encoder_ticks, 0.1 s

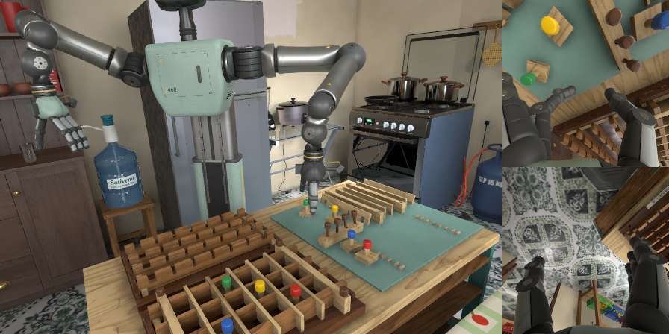R joints 133 45 -128 114 -73 24 63, 484 -268 349, 0 0 -100, 0 100 0, 126, tips 0 -75 145, 23 74 147, 0 74 147, -23 74 147. L joints 82 96 -110 121 -63 -12 -60, 302 467 107, 2 -3 -100, 99 15 2, 45, tips 0 40 145, 23 -102 129, 0 -22 147, -23 -98 133. Torso joints 835. Base. Camera 1210 512 542, -92 -24 -32, -23 97 -6
3561,2563,592,3349,1213,2322,2761,126,0,-75,145,23,74,147,0,74,147,-23,74,147,2981,3139,793,3425,1333,1910,1367,45,0,40,145,23,-102,129,0,-22,147,-23,-98,133,835,0,0,2048

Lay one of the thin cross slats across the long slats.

3561,2563,592,3348,1212,2323,2761,126,0,-75,145,23,74,147,0,74,147,-23,74,147,3000,3239,769,3409,1343,1927,1172,30,0,28,145,23,-103,129,0,-16,147,-23,-103,129,834,0,0,2048
